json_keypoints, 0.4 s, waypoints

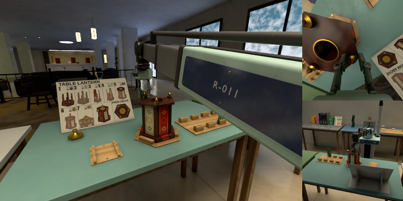R 754 -64 203, -1 0 -100, 68 73 -1, 33. Camera 102 209 365, 87 -42 -26, -43 -90 -2
{"arm": {"points": [755.1, -63.8, 323.5, 736.3, -83.5, 203.6, 772.7, -44.8, 203.3]}}

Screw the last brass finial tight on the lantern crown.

{"arm": {"points": [755.1, -63.6, 323.5, 745.3, -80.8, 203.6, 763.7, -47.5, 203.4]}}
